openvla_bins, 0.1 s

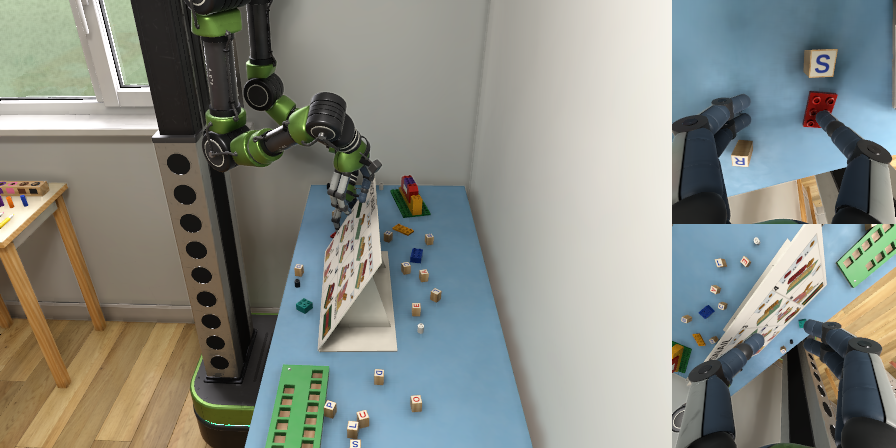R 39 -51 1228, 4 85 53, -70 40 -59, 43, tips 0 -31 145, 12 30 147, -12 30 147. L 32 1 1757, 3 86 51, -53 45 -72, 72, tips 0 45 145, 12 -44 147, -12 -45 147. Base. Camera 1693, -3 -85 -53

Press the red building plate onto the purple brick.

128 128 128 128 128 128 90 128 128 128 128 128 128 128 128 128 128 127 129 128 128 128 140 128 128 128 128 128 128 128 128 128 128 128 128
